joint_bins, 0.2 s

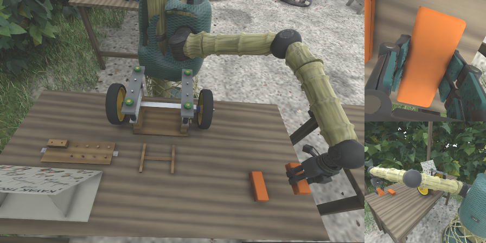R joints 113 8 -74 70 63 -82 4, 724 -772 109, 1 0 -100, 97 24 1, 47. Torso joints 440. Base. Camera 279 -1115 768, -9 57 -82, 96 27 8

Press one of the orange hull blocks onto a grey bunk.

138 116 121 159 126 130 109 74 128 128 128 128
